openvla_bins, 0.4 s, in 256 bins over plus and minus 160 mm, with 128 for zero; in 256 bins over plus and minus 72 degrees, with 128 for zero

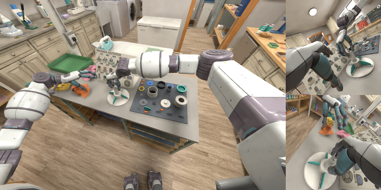R -219 -63 765, 0 61 79, -86 -41 31, 48, tips 21 23 154, 34 92 154, 9 92 155. L -413 -95 740, 52 27 81, -70 67 23, 119, tips 21 14 152, 30 -130 154, 6 -130 154. Base. Head -6 52. Camera 702, 0 -61 -79

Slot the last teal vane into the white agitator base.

133 105 93 128 130 130 103 128 129 128 128 128 128 128 128 128 128 128 128 128 128 128 255 128 128 128 128 128 128 128 128 128 128 128 128 128 128
